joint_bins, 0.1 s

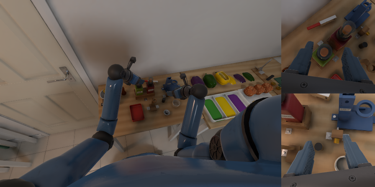R joints 27 -2 129 25 -97 147, 479 -314 126, 59 17 -79, 27 -96 0, 56. L joints -27 25 107 17 -95 160, 566 -104 205, 38 -52 -76, -81 -59 0, 56. Torso joints 690. Base. Camera 100 -16 754, 54 -12 -83, -21 -98 0

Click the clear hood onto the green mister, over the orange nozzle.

128 128 128 128 128 128 152 129 123 142 129 119 130 151 128 128 128 128
